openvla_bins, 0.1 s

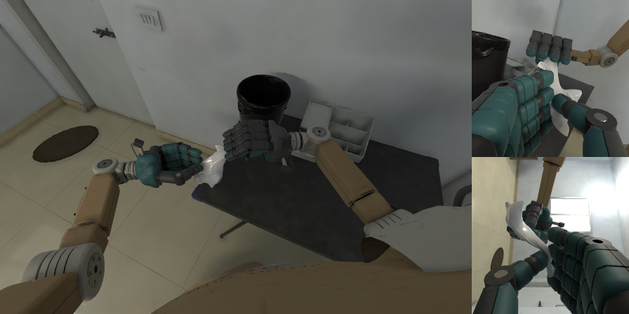R -10 -33 641, -99 8 -6, 0 -59 -81, 0, tips 0 -15 179, 43 6 185, 14 6 185, -14 6 185, -43 6 185. L -132 26 666, 99 -9 7, 11 64 -76, 0, tips 0 16 180, 43 -5 184, 14 -5 184, -14 -5 184, -43 -5 184. Camera 1488, 0 -59 -81

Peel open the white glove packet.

128 128 128 128 128 128 1 128 128 128 128 128 128 128 128 128 128 128 128 128 128 128 130 127 127 129 129 128 0 128 128 128 128 128 128 128 128 128 128 128 128 128 128 128
